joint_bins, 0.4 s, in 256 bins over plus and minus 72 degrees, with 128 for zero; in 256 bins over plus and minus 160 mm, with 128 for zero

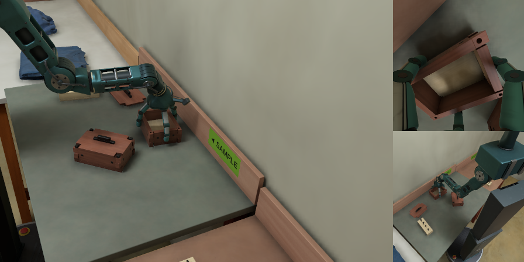R joints -13 20 73 26 -61 138, 528 150 36, 0 0 -100, -65 -76 0, 137, tips 0 -78 153, 63 36 153, -69 40 153. Torso joints 811. Base. Camera 561 -1072 860, 7 82 -56, 100 -4 7

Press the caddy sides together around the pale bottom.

128 128 128 128 128 128 191 128 152 129 97 110 126 157 111 127 128 128 128 128
